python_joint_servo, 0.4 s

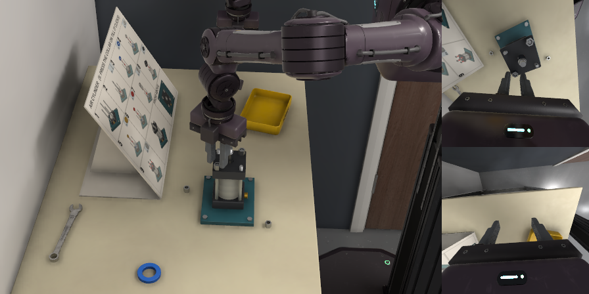R joints 98 62 -124 103 -63 -2 -140, 435 -327 946, 0 0 -100, -100 0 0, 69. L joints 110 37 -128 106 -61 9 -142, 465 186 1006, 0 0 -100, -88 47 0, 20. Torso joints 850. Base. Camera 424 1305 1995, 2 -76 -65, -100 -4 2
right.servo_j([1.713, 1.075, -2.163, 1.802, -1.095, -0.041, -2.447])
right.gripper.move(0.069)
left.servo_j([1.923, 0.642, -2.242, 1.843, -1.058, 0.148, -2.486])
left.gripper.move(0.020)
torso.move(0.850)
base.move(0.000, 0.000, 0.000)

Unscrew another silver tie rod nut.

right.servo_j([1.714, 1.077, -2.163, 1.805, -1.095, -0.042, -2.447])
left.servo_j([1.896, 0.633, -2.254, 1.828, -1.035, 0.131, -2.516])
left.gripper.move(0.000)
